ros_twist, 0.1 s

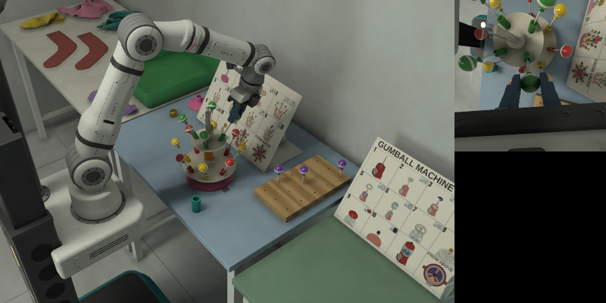R 527 -81 260, -23 24 -94, 95 26 -16, 28. Base. Camera -301 -1086 1191, 48 60 -64, 78 -62 0

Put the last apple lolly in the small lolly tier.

twist: {linear: {x: -0.016, y: 0.008, z: -0.039}, angular: {x: 0.00, y: 0.00, z: 0.00}}
gripper: {position: 0.022}
cmd_vel: {linear: {x: 0.000, y: 0.000}, angular: {z: 0.00}}
